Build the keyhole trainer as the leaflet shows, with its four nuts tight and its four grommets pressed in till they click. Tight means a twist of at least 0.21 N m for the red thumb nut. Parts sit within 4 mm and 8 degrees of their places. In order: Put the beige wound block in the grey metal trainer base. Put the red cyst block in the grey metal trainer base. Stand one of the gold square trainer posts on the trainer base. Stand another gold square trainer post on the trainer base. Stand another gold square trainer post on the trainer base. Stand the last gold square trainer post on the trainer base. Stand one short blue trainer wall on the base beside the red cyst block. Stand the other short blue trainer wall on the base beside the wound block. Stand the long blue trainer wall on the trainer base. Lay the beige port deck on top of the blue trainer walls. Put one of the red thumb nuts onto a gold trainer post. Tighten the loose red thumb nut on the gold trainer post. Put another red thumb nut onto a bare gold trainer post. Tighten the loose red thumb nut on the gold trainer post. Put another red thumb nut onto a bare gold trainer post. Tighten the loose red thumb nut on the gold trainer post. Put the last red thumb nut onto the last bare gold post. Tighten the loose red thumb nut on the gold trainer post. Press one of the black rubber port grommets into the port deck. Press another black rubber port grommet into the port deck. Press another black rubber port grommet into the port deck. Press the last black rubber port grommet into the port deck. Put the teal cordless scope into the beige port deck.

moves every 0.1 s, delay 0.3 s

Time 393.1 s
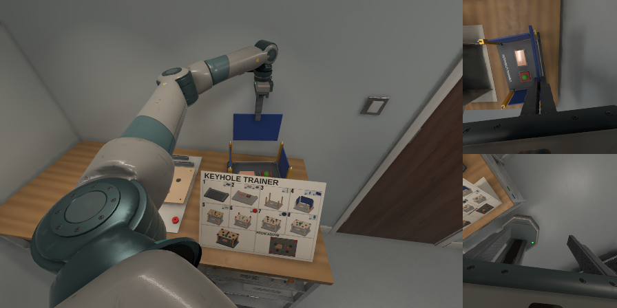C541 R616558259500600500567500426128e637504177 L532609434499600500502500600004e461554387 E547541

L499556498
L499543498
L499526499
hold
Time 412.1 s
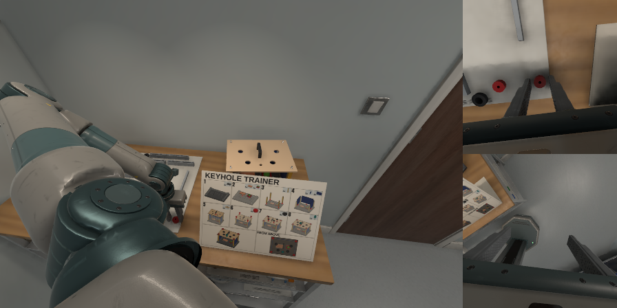C541 R616557259500600500567500426128e638505178 L442677352500600500600500492039e382549350 E547541

L500500499
L500500499500500499460
hold
hold
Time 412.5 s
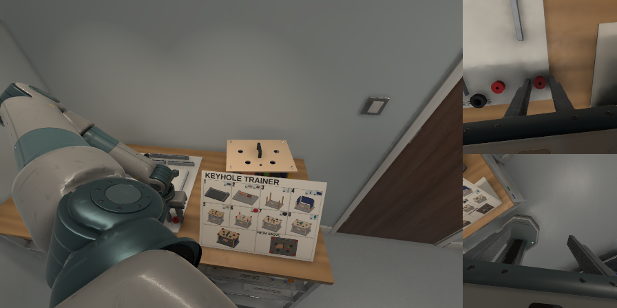C541 R616557259500600500567500426128e638505178 L442678352500600500600500492039e383549351 E547541

L500499499500500500500
hold
hold
hold
L499489500
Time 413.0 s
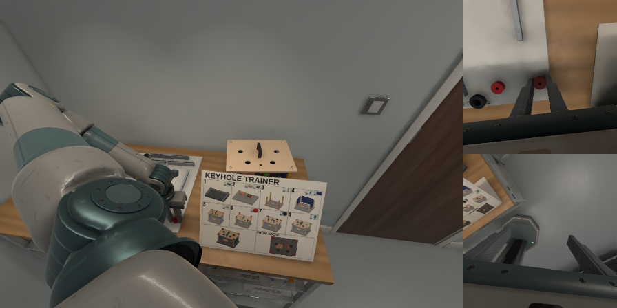C541 R616557259500600500567500426128e638505178 L442678352500600500600500492027e383549351 E547541

L499479502
L499464509500501500500
L499454517500503500500
L504446524500505500500
L510442528500508500500e489487482
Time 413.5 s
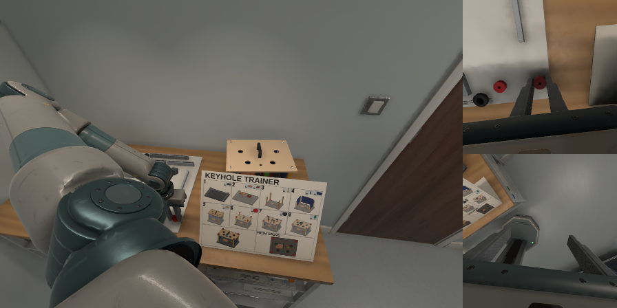C541 R616557259500600500567500426128e638505178 L442672353500600500600500492027e380546347 E547541

L519441528500510500500
L528442528500512500500
L536446527500512500500
L542450528500512500500
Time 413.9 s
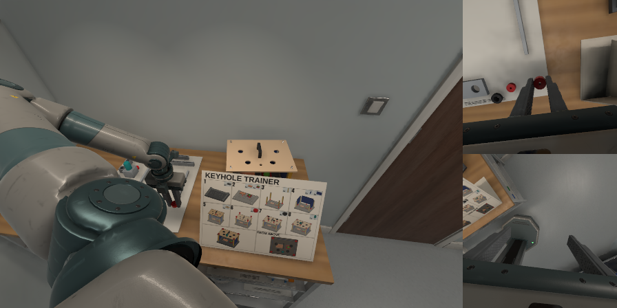C541 R616557259500600500567500426128e639505178 L445655362500600500599500485027e376541341 E547541

L546456531500512500500
L549461534500512500500
L551466536500513500500
L553470538500513500500
